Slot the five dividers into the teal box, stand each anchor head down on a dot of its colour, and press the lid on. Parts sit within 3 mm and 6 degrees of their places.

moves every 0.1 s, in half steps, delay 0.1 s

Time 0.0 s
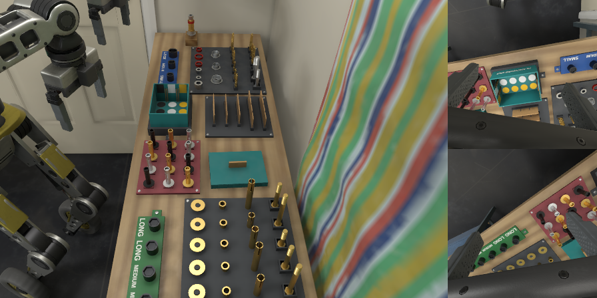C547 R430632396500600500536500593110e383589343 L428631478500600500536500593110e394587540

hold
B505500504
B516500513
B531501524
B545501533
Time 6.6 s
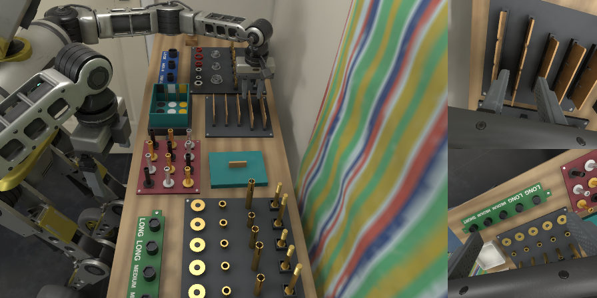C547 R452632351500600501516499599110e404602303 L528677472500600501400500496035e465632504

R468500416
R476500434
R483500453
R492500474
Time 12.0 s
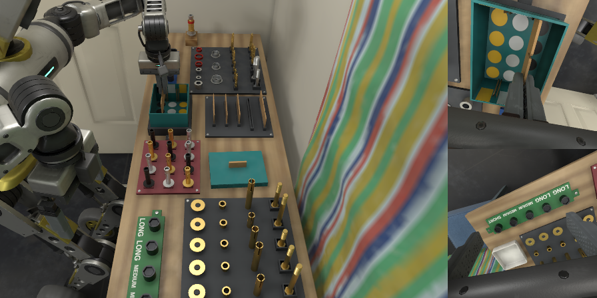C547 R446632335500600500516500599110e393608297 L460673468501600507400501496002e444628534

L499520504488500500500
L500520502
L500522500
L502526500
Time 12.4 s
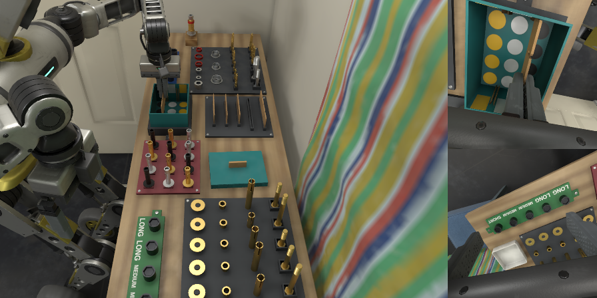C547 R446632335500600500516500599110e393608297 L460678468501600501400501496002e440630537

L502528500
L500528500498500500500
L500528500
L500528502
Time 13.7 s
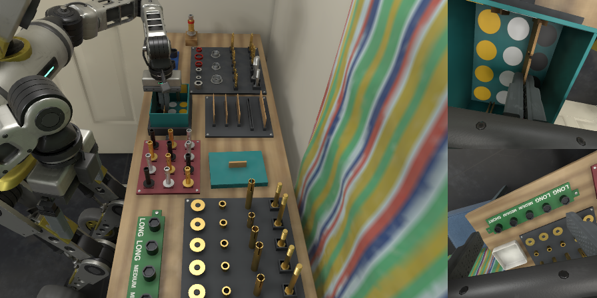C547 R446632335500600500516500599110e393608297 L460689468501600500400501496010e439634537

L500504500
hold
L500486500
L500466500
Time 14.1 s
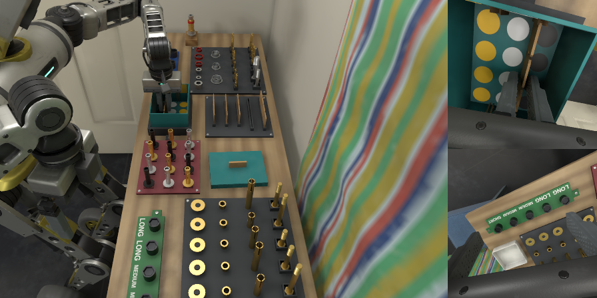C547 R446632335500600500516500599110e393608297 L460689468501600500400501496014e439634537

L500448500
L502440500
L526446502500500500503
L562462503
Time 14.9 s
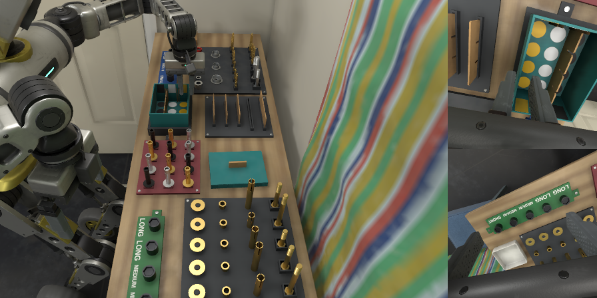C547 R446632335500600500516500599110e392608297 L483673469500600501400500496023e447629531

L606498506500500498504
L606498506500500498500
L606496506500500498503
L606496506
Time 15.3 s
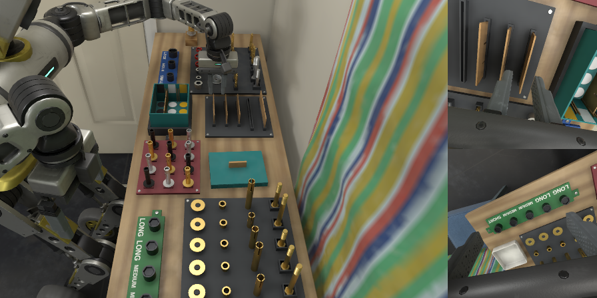C547 R446632335500600500516500599110e392608297 L507672471500600500400500496030e456628521

L604496505500500498503
L604496505
L596500504
L580504504
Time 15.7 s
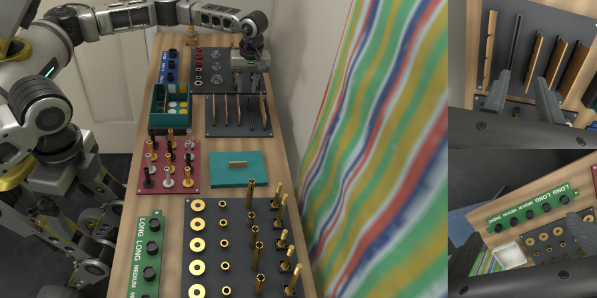C547 R446632335500600500516500599110e392608297 L529672472500600500400500496033e465626503

L566508504
L544518505
L522528501502500498503
L508526501
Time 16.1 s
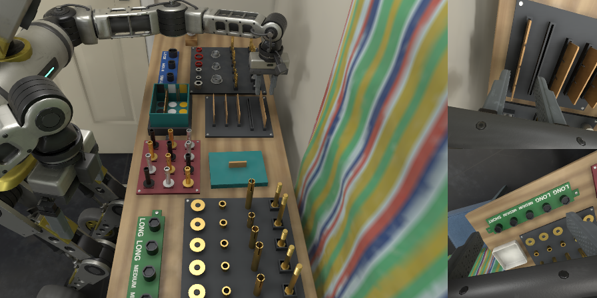C547 R446632335500600500516500599110e392608297 L539675472500600500400500496033e469626489

L502514500
hold
hold
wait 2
L500520502498500500495
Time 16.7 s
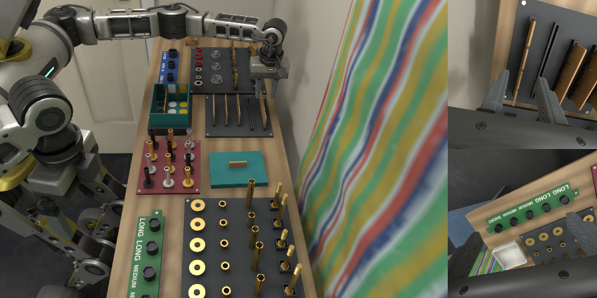C547 R446632335500600500516500599110e392608297 L539677472501600501400501496036e469626489

L499540504498502500493
L499544504
L500538502
L500534500
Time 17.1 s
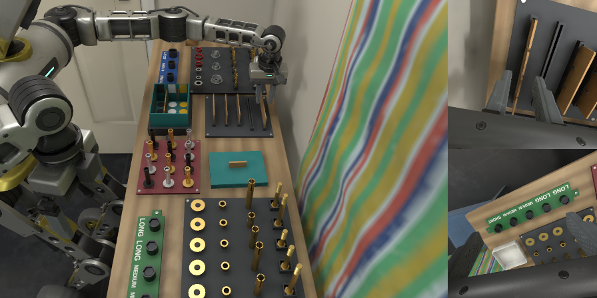C547 R446632335500600500516500599110e392608297 L539684473501600500400501497029e469631490

L500530500
L500518500
hold
hold
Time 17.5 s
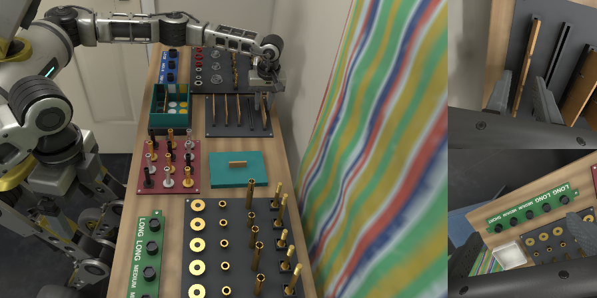C547 R446632335500600500516500599110e392608297 L539690473501600500400501497029e468633490

L500500500500500500471
hold
hold
hold
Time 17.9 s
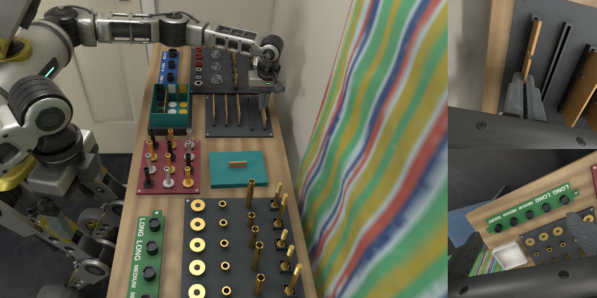C547 R446632335500600500516500599110e392608297 L539690473501600500400501497002e468633490

hold
hold
L500478500
L496458499
L476454498
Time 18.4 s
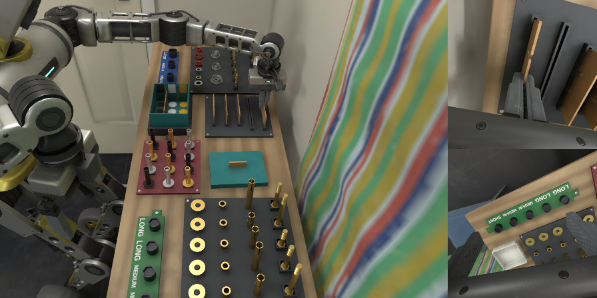C547 R446632335500600500516500599110e392608297 L539685473501600500400501497002e468631491

L454458497
L434464498
L416468495502498502500
L406472494
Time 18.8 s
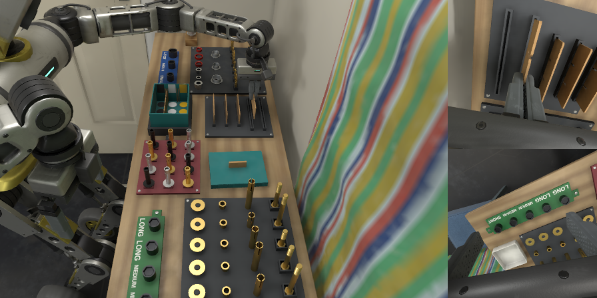C547 R446632335500600500516500599110e392608297 L525677472501600501400501496002e463629509

L404474494502500502500
L402474495502500502500
L402474495504500503500
L402474493
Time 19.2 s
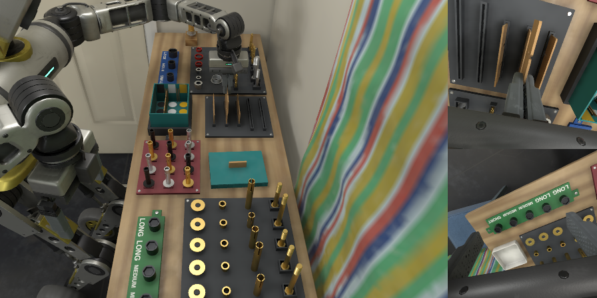C547 R446632335500600500516500599110e392608297 L503671471501600503400501496002e455628522

L404472494502500500500
L404472494502500500500
L402474493502500502500
L408480494502500502500e476486523
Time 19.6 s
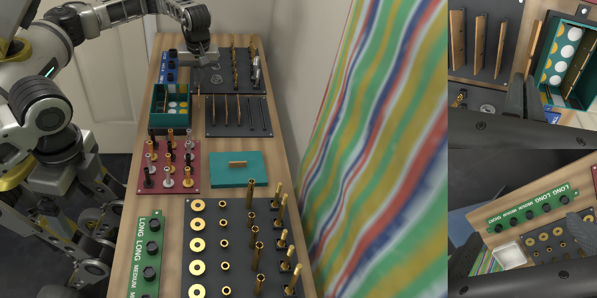C547 R446632335500600500516500599110e392608297 L482665470501600504400502497002e449626530

L418488496502500502500
L442502497502500502500
L472518498
L492524499
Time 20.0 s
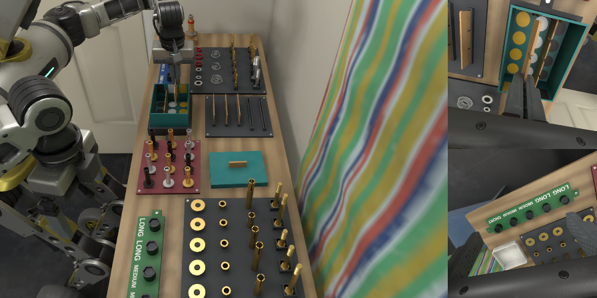C547 R446632335500600500516500599110e392608298 L469666469501600506400501497002e445626533

hold
L500504498
hold
hold
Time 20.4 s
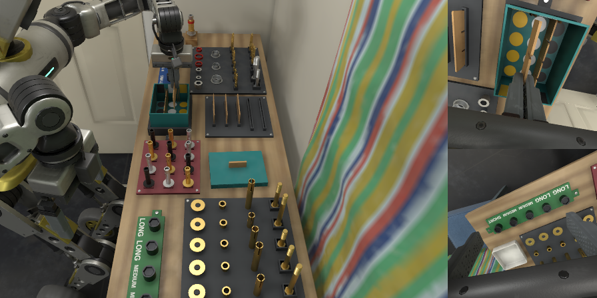C547 R446632335500600500516500599110e392608298 L469667469500600506400501497002e445626533

hold
L502504498
L502508498502498500500
L500512498
L500514498
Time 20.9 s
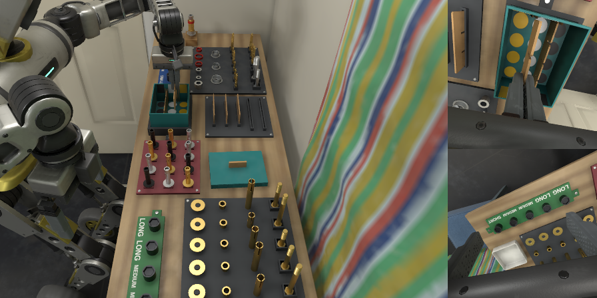C547 R446632335500600500516500599110e392608297 L469669469500600507400501496002e446627532

L501516496
L501516496
L500516498
L500516500498500500500
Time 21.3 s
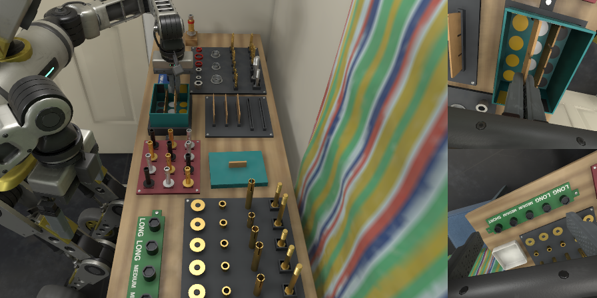C547 R446632335500600500516500599110e392608297 L469673468500600507400500496002e446628532

L500518502492500501500
L499520504488500500500
L499520504490500499500
L500522502
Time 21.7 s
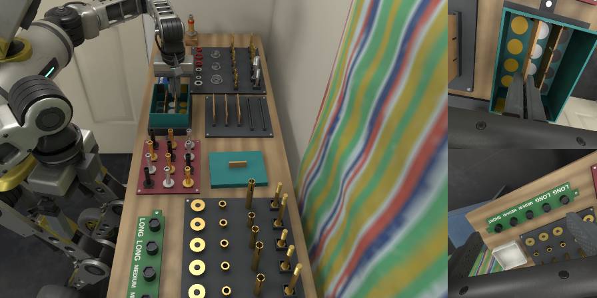C547 R446632335500600500516500599110e392608297 L469677469500600500400500496002e443630535

L500526500
L500528500
L500530500
L500530500
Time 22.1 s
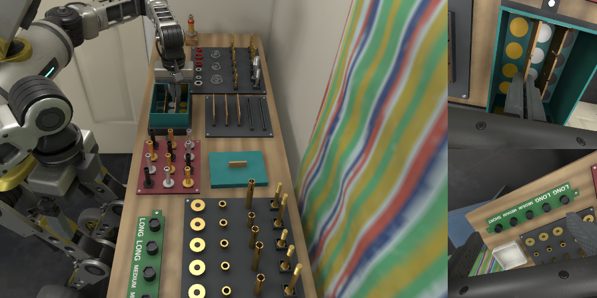C547 R446632335500600500516500599110e392608297 L469683469500600500400500496002e442632535

L500526500
L500524500
L500520500
L500514500
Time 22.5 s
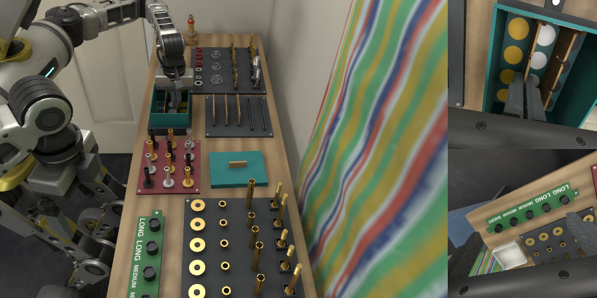C547 R446632335500600500516500599110e392608297 L469688469500600500400500496002e442634535

L500510500
L500506500
hold
hold
L500504500500500500512
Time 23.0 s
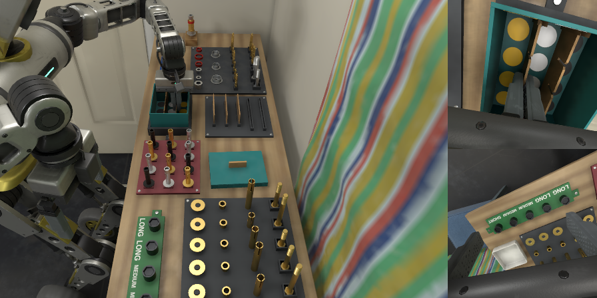C547 R446632335500600500516500599110e392608297 L469689469501600500400501496002e442635535

hold
hold
hold
L500486500
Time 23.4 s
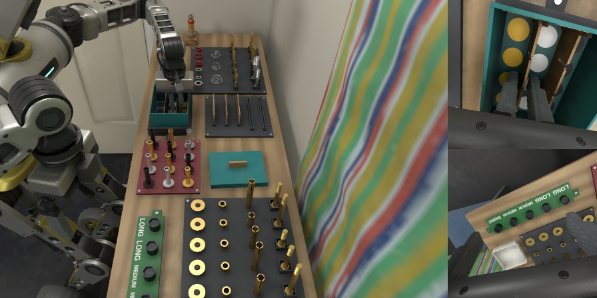C547 R446632335500600500516500599110e392608297 L469690468501600500400501496014e442635535

L500466500
L502448500
L502438500
L520438501500500500507e511474492
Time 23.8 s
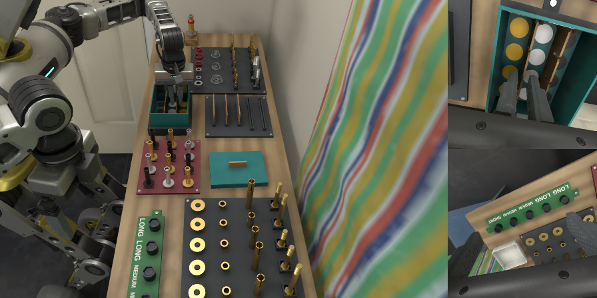C547 R446632335500600500516500599110e392608297 L470679469501600500400501496014e442632535

L550442503e521474483
L578458506500500502513
L596482508
L598502511502500500507
